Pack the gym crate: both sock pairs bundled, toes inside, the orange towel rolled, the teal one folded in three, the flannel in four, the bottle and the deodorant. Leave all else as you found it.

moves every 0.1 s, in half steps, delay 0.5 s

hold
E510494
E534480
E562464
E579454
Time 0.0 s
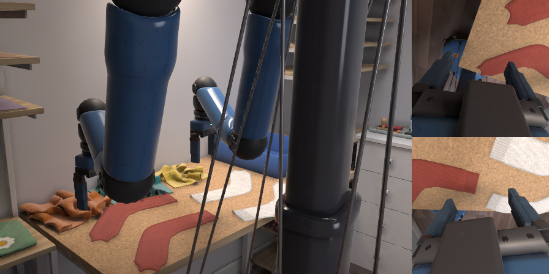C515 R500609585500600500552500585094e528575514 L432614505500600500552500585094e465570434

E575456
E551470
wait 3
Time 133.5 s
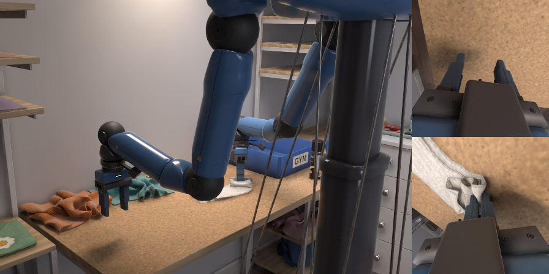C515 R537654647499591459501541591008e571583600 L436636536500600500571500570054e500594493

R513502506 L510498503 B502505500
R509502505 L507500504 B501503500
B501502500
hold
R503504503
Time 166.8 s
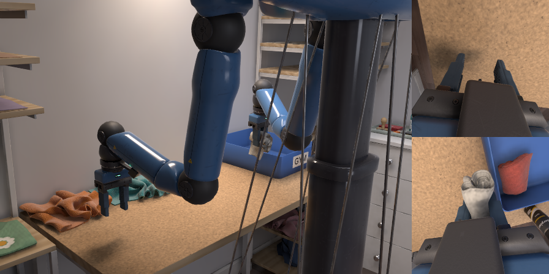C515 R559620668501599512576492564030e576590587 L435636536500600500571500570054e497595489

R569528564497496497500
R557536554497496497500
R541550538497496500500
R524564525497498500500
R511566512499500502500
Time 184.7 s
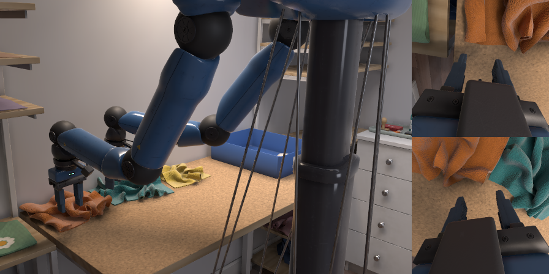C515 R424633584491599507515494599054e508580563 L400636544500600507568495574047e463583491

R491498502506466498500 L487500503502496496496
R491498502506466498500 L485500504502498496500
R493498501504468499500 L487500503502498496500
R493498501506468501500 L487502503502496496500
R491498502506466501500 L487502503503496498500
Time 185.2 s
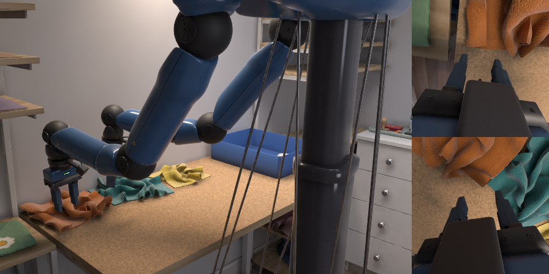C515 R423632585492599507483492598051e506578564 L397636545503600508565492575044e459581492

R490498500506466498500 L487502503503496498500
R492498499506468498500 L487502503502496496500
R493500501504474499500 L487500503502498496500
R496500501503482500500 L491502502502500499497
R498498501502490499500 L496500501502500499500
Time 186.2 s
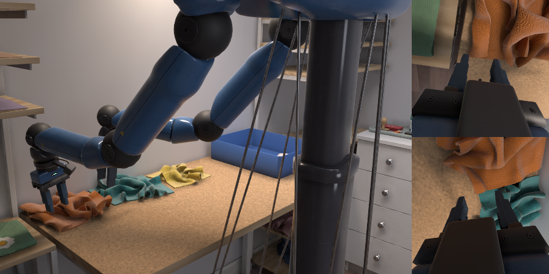C515 R418632585489599511432484571051e503576564 L390638547509599512560484578040e451575495

R500506500 L501504502
R500518500e503520500 L501518502e501518502
R502532499e503540500 L500534500e500538500
R502542499e503548500 L500542500e502548499
R498538501e500540500 L498536501e502540499
R498526501e500528500 L500526500e502528499
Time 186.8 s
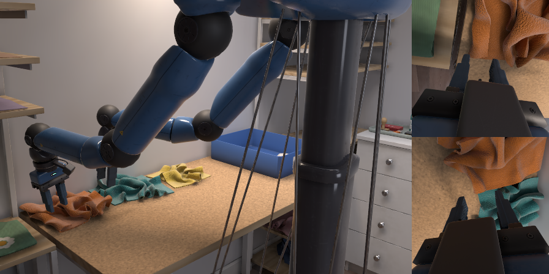C515 R418632585489599511430484570051e503576564 L390638547510599513560484578037e450574495

hold
hold
R502498499
hold
hold
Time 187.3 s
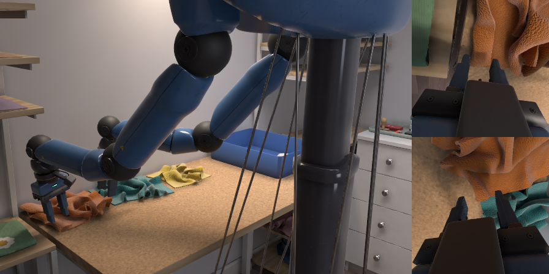C515 R418641585489599511430484570051e503585564 L390647547510599513560484578037e450583495

R500506500 L500504500
R500512500 L500506500
R502520499 L500510500
R502524499 L500514500
R500526500 L502516499498498501500
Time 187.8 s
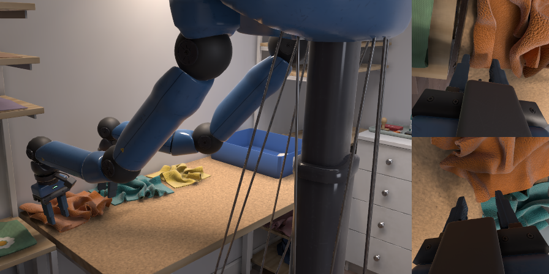C515 R418641585489599511430484570051e503586564 L390647547510599513560484578037e450584495

R500528500 L500514500
R500526500 L500516500
R502526499 L500514500
R500520500 L500510500
R500514500 L500508500
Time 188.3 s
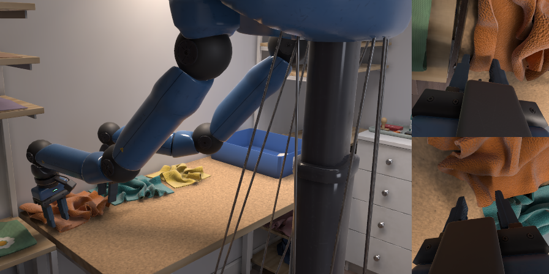C515 R418646585489599511430485570051e503586563 L390650547510599513560484578037e450584495

R500506500
hold
hold
hold
R500500500500500500494 L500500500503500500496
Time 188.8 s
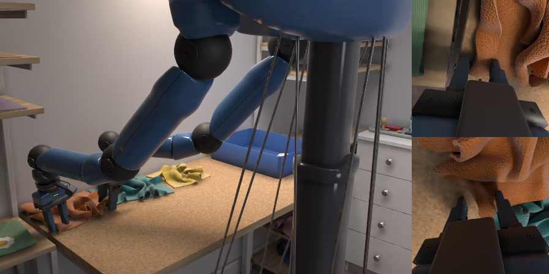C515 R418653585489599511430485570051e503586564 L390654547510599512559485579037e450584496

R498500501500500500488 L499500498504502499492
L500500497503502498500
R500498503500500500483 L500500497503500498489
L499500498503500498500
R498498501500500500495 L499500498503500498495
R498500501 L500500500503500498500
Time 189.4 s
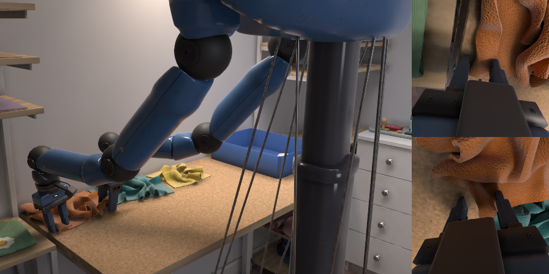C515 R418654585489599511430484570051e503586564 L390654547509599514560483579037e450584496

R498500501500500500494 L502500499505500496497
hold
R498498501498500501494 L499500498503500498495
L499502498505500496500
R498500501500500500492 L499502498505500496495
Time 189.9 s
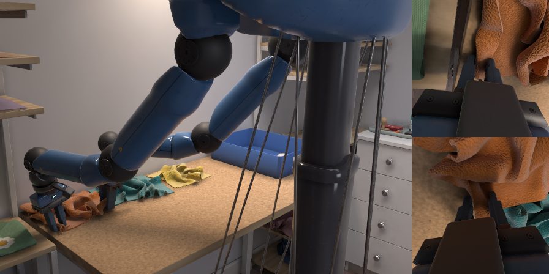C515 R418653586489599511430484570031e502586564 L389654547512598517560479578022e449584495

L499500498503500498500
L500502500503500498500
hold
hold
R500500500500500500494 L502500499500500500494
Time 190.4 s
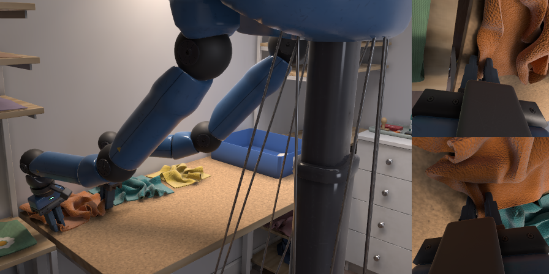C515 R417654586489599510430485570013e502585564 L389654546515597521559475577011e448583494

R500500500500500500494 L502502499500500500494
hold
L502504499
hold
hold
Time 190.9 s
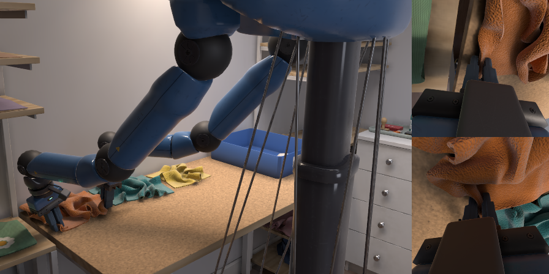C515 R417654586489599511430485570009e502585564 L389654546516596522559472576007e447583493

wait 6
R506484495501500502500 L507486499498500504500
R513464490504502502500 L510466500497502510500
R523444490507502505500 L516446500498504514490
R528430491508500507500 L520428500499504518500
R533426494508500507500 L524424499499502521500
R533428497508500507500 L523426500500502520500
R534434501508500507500 L520430500502502519500
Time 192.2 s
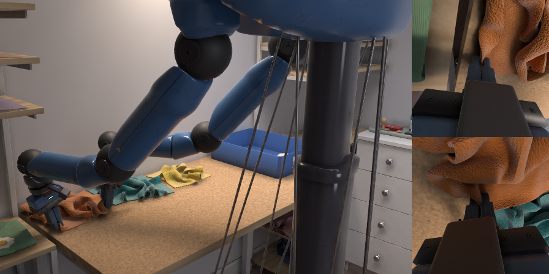C515 R418652586488599511430484570008e503586564 L389653546515596522559473576006e448584493

R535438508509498508500 L520434500504502518500
R540438515510498510500 L520438500506504518500
R544438521511498511500 L522440498508504517500
R548442526511498511500 L522442498511502517500
R549444530511498511500 L522442498511502517500
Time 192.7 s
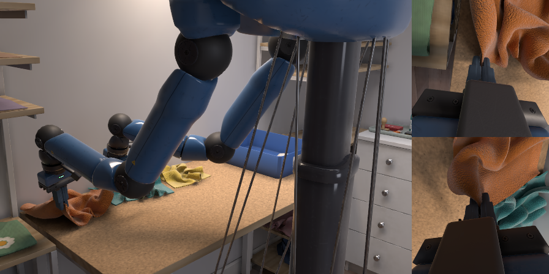C515 R425634584482597518432475569008e513593560 L395635546499598522564484575005e460592489

R552444533511500511500 L522444498509502518500
R552446538511500511500 L520446500508502517500
R552446540513498510500 L519446498508502517500
R548446541513498510500 L517444499509502518500
R545446541511498511500 L516446498510500515500
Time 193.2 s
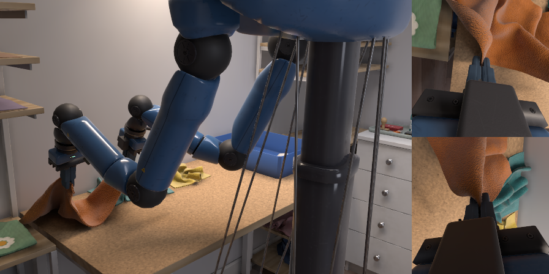C515 R437617588473593526434462565008e523598559 L400618546484594528568490573005e467597486

R544446539511498511500 L516446498510498515500
R542448541510498510500 L514448499510498515500
R543448542510496510500 L514448499508498514500
R543448542510496510500 L513448497508498514500
R545448544509498511500 L513448497510496515500
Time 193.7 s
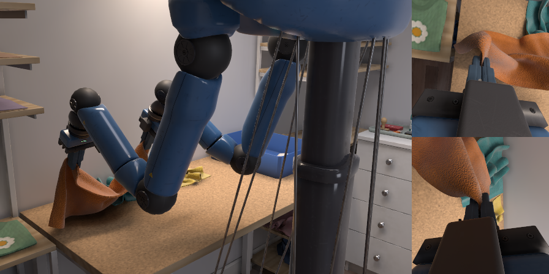C515 R451602599463586535438449559008e533602560 L405602545469588537570495571005e473599484

R543448545509498511500 L512450499510496515500
R542450543509498508500 L512452499508496514500
R536460536508498507500 L509460498506498511500
R525472526507498505500 L504472499505498509500
R511486514 L500484500
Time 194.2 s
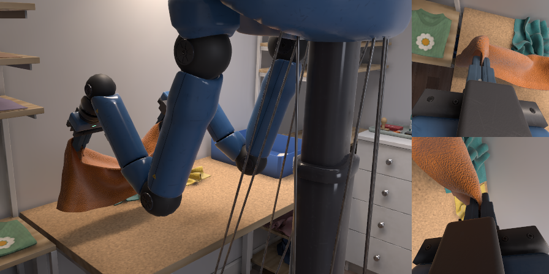C515 R463588610453578542442437552008e537603563 L410588545457579544569498572005e475600483

R504494505501500502500
R500500500501500502500
R500500500
L502500499
hold
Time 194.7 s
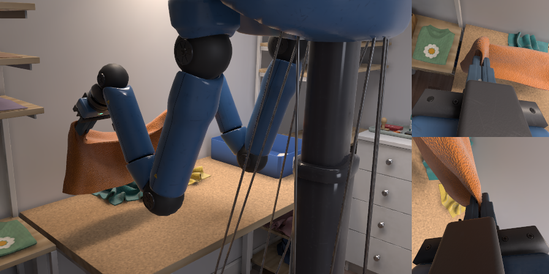C515 R473576620447571545446430546008e538602568 L412577544447570548567500574005e477600484

hold
hold
hold
hold
hold
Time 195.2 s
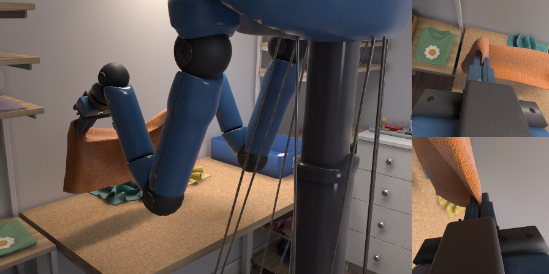C515 R473576621446570546446429546008e538602568 L412576544447570548567500574005e477600484

hold
hold
hold
hold
hold
